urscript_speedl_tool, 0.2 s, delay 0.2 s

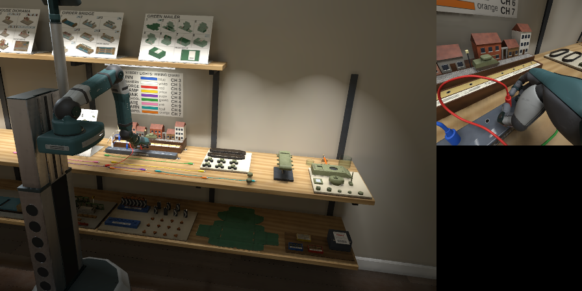R -464 778 2010, -25 79 56, 90 -2 43, 10, tips 18 29 106, 18 65 108, 7 43 74. Base. Camera 822, 1 35 94, 100 -4 0

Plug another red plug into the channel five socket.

speedl(in_tool([0.000, 0.000, 0.000, 0.00, 0.00, 0.00]), a=5)
rq_move(251)
set_thumb([0.000, 0.000, 0.000])
set_index([0.005, -0.016, 0.001])
set_middle([0.000, 0.000, 0.000])
set_base([0.000, 0.000, 0.00])
